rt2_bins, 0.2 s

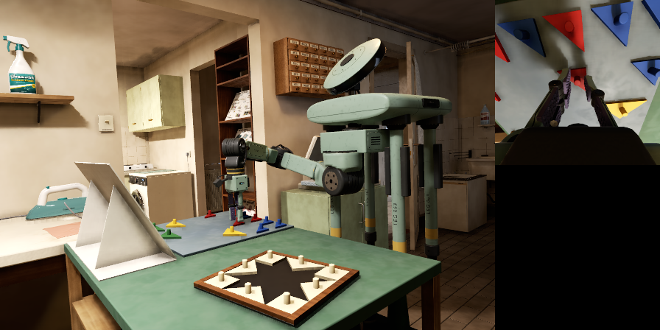R 545 -215 40, 0 0 -100, 10 99 0, 24. Base. Camera 1194 773 294, -58 -81 -6, -81 58 -5

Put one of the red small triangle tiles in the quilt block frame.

0 128 128 126 128 128 128 204 128 128 128
